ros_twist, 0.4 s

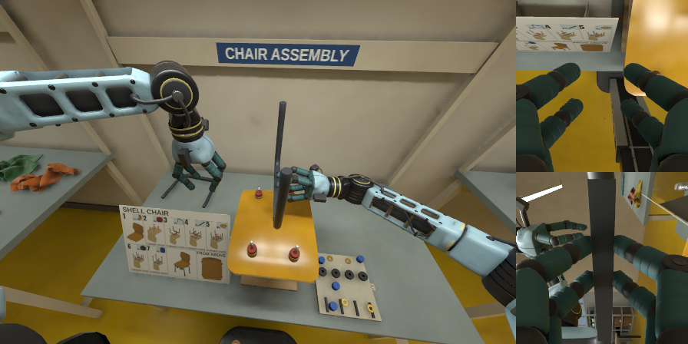R 477 -26 1126, -1 100 2, -2 2 -100, 11, tips 19 -13 130, 19 14 130, -19 15 131, -19 -12 131. L 418 168 1182, 0 0 -100, -2 -100 0, 36, tips 19 26 131, 19 -26 131, -19 -26 131, -19 26 131. Base. Camera 137 9 1498, 72 6 -70, 8 -100 0

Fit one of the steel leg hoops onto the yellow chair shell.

right_twist: {linear: {x: -0.001, y: -0.001, z: -0.001}, angular: {x: 0.00, y: -0.02, z: -0.01}}
right_gripper: {position: 0.000}
right_thumb: {thumb_x: 0.000, thumb_y: 0.000, thumb_z: 0.000}
right_index: {index_x: 0.000, index_y: 0.000, index_z: 0.000}
right_middle: {middle_x: 0.000, middle_y: 0.000, middle_z: 0.000}
right_ring: {ring_x: 0.000, ring_y: 0.000, ring_z: 0.000}
left_twist: {linear: {x: -0.004, y: -0.213, z: -0.008}, angular: {x: 0.00, y: 0.00, z: 0.00}}
left_gripper: {position: 0.036}
left_thumb: {thumb_x: 0.000, thumb_y: 0.000, thumb_z: 0.000}
left_index: {index_x: 0.000, index_y: 0.000, index_z: 0.000}
left_middle: {middle_x: 0.000, middle_y: 0.000, middle_z: 0.000}
left_ring: {ring_x: 0.000, ring_y: 0.000, ring_z: 0.000}
cmd_vel: {linear: {x: 0.000, y: 0.000}, angular: {z: 0.000}}
